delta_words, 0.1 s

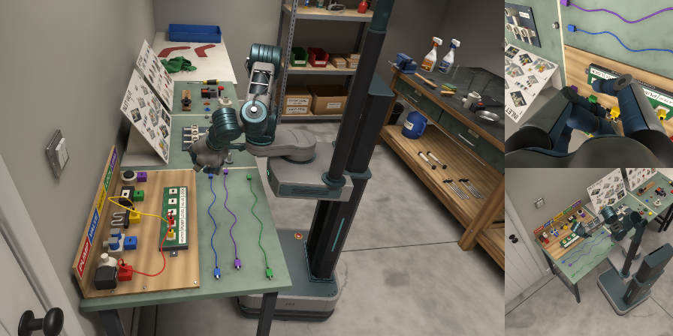R -119 638 861, -32 84 43, -49 24 -84, 0, tips 0 21 128, 20 0 158, 0 -19 96, -20 0 158. Base. Camera 834, 5 59 80, 100 -8 0

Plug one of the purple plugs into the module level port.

R right 27 down 26 away 58 tipaway 7 ccw 4 tipright 11 open 1t500507493i500500500m500495503r501500499
